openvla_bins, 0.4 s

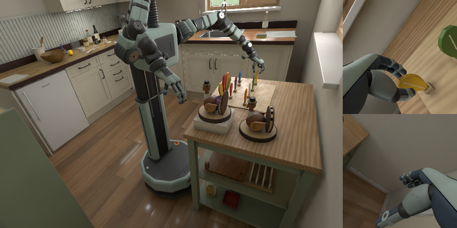R 11 -69 733, 11 83 55, 73 31 -61, 81, tips 13 -10 103, 18 89 104, 3 90 105, -11 90 102. L 640 -315 1411, 11 83 55, -84 -21 49, 29, tips 13 -17 105, 20 -59 106, 5 -60 106, -8 -34 55. Base. Camera 699, -11 -83 -55

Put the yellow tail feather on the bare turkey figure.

128 128 128 128 128 128 255 128 128 128 128 128 128 128 128 128 128 128 128 129 136 134 128 127 128 38 127 123 128 128 134 128 128 133 128 128 128 128 128 128 128
